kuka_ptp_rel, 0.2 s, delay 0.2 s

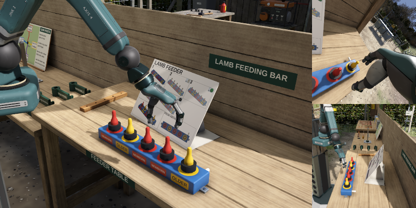R joints 36 29 113 1 0, 521 -315 225, 0 0 -100, 81 -59 0, 75, tips 15 2 125, 23 91 126, 7 91 126. Torso joints 768. Base. Camera 161 -1153 698, 34 85 -41, 93 -36 1

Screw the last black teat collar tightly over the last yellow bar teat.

END
